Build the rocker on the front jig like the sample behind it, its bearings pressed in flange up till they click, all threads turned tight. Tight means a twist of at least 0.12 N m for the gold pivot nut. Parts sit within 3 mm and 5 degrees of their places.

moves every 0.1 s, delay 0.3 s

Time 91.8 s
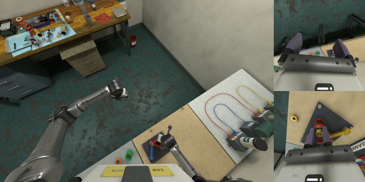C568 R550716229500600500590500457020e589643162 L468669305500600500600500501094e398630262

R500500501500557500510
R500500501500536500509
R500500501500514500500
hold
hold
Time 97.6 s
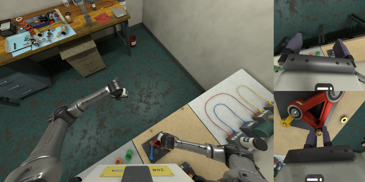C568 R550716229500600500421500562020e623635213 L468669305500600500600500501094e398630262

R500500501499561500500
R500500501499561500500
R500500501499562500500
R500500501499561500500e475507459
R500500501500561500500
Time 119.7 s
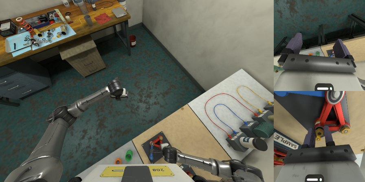C568 R551716211500600500472500596029e624634199 L468669305500600500600500501094e398630262

R499500500500439500500
R499500500500439500500
R500500500500439500500
R500500500500438500500
R500500500500439500500
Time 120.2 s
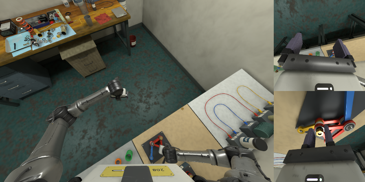C568 R551716211500600500401500517029e624633215 L468669305500600500600500501094e398630262

R499500500500443500486
R500500500499463500500
hold
R500500500500498500500
hold
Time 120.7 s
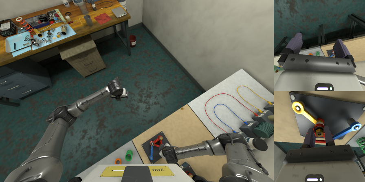C568 R551716211500600501441500420029e621633231 L468669305500600500600500501094e398630262

hold
R500500500500501500492
hold
hold
R500500500500525500500
R500500500500550500500
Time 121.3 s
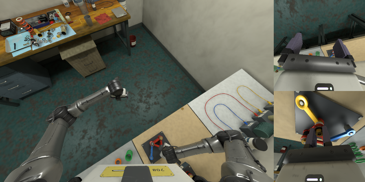C568 R551716211500600500451500413020e621633233 L468669305500600500600500501094e398630262

R500500500500561500500
R500500501500561500500
R500500501500561500500e504501473
R500500501500561500500
R500500501499561500500
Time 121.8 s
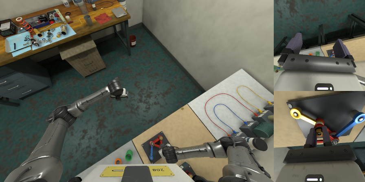C568 R551716211500600500411500454020e623633224 L468669305500600500600500501094e398630262

R501500501499562500500
R501500501500562500500
R501500501500561500500
R501500501500561500500
R501500501500561500500
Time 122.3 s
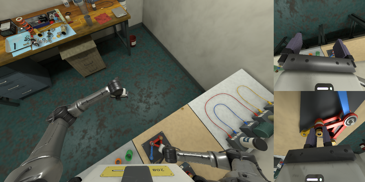C568 R551716211500600500420500560020e624634208 L468669305500600500600500501094e398630262

R501500500499561500500
R501500500499561500500
R501500500499561500500
R501500500499562500500e487501467
R501500500499562500500
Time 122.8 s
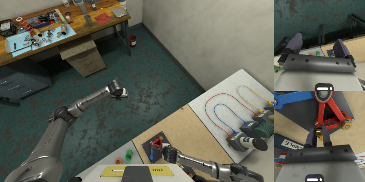C568 R551716211500600500518500598020e622634192 L468669305500600500600500501094e398630262

R500500500499561500500
R500500500499561500500
R500500500500561500500
R500500500500562500500
R500500500500562500500e457498460
